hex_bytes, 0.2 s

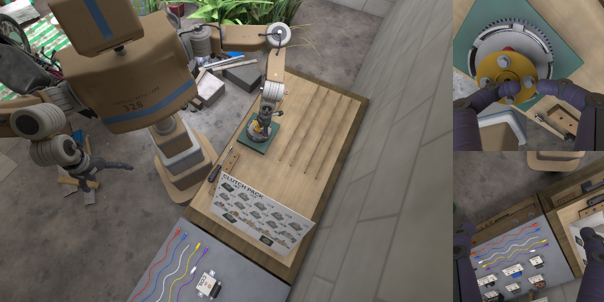R -412 687 197, 0 100 0, 87 0 49, 126, tips 0 -74 146, 0 74 147. L 141 1004 539, -1 100 0, 23 0 -97, 16, tips 0 17 130, 0 -16 131. Base. Camera 1961, -4 92 39, 100 4 0

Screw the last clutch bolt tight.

8008008008008008000008008008008008008007F58048037FA80C29FDFF800800800800800800800800800
